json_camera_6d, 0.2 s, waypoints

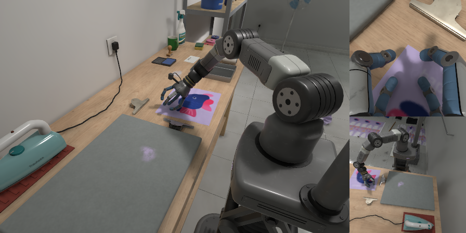R -35 -62 984, -70 66 26, 28 -8 96, 48, tips 0 -31 123, 31 0 123, 0 31 123, -31 0 123. Camera 585, 3 -80 -60
{"arm": {"position": [-0.035, -0.062, 0.984], "rotation": [-0.651, -0.747, 0.134, 0.284, -0.077, 0.956], "gripper": 0.048, "thumb": [0.000, -0.031, 0.123], "index": [0.031, 0.000, 0.123], "middle": [0.000, 0.031, 0.123], "ring": [-0.031, 0.000, 0.123]}}

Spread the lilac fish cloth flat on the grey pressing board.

{"arm": {"position": [-0.034, -0.057, 0.988], "rotation": [-0.651, -0.747, 0.134, 0.285, -0.077, 0.955], "gripper": 0.048, "thumb": [0.000, -0.031, 0.123], "index": [0.031, 0.000, 0.123], "middle": [0.000, 0.031, 0.123], "ring": [-0.031, 0.000, 0.123]}}
